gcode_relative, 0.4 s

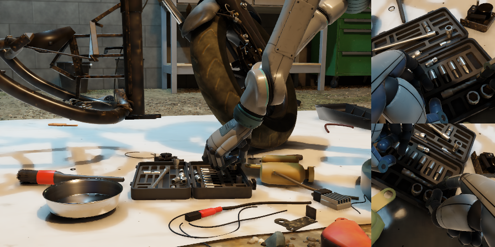R 540 78 33, -35 6 -93, 80 54 -27, 0, tips 32 78 94, 29 110 116, 5 29 74, -8 26 69, -19 28 64. L 535 188 41, 3 -41 -91, -81 -54 22, 2, tips 18 -33 104, 18 -63 104, 6 -36 87, -9 -31 78, -18 -33 71. Camera 127 1023 294, 52 -84 -16, -85 -53 0

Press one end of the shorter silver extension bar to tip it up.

T1 G91 G1 X-0.7 Y-0.9 Z-4.1
T1 M100 (index) 0.5 0.8 -1.0
T2 G91 G1 X0.0 Y0.0 Z0.0 A0.0 B0.0 C0.0 S2.2
